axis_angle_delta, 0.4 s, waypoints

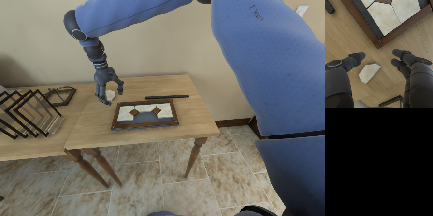R 715 205 63, 2 -3 -100, -77 64 -4, 72, tips 0 -49 177, 15 46 178, -15 46 178. Base. Head -6 43. Camera 139 -10 484, 73 -8 -68, -11 -99 0

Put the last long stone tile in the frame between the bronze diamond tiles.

position: 8.6 4.6 -1.0; rotation: 0.07 0.02 -1.00 27.4; gripper: 7.2; thumb: 0.0 0.1 0.0; index: 0.0 0.0 0.0; middle: 0.0 0.0 0.0
base: 0.0 0.0 0.0
